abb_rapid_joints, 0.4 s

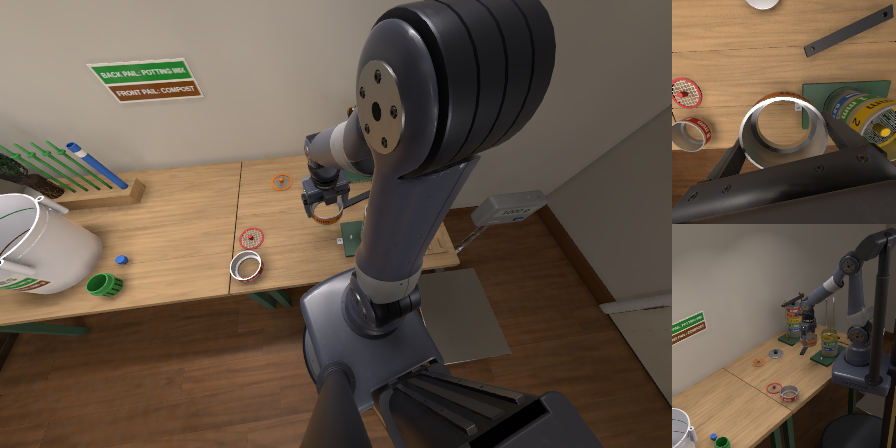R joints -2 14 117 1 48 2, 355 12 996, 1 1 -100, -1 -100 -1, 100. Torso joints 547. Base. Head -23 61. Camera 1 128 1555, 45 -19 -87, -38 -92 0
MoveAbsJ [-1.8,13.9,117.2,0.6,48.3,2.0], vmax, fine, tool0;
g_MoveTo 100.5;
Set_torso [547.3];
Set_base [0.0,0.0,0.0];
Set_head [-22.6,60.7];

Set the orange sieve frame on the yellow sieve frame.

MoveAbsJ [20.6,6.2,118.5,0.1,54.9,-20.0], vmax, fine, tool0;
g_MoveTo 90.9;
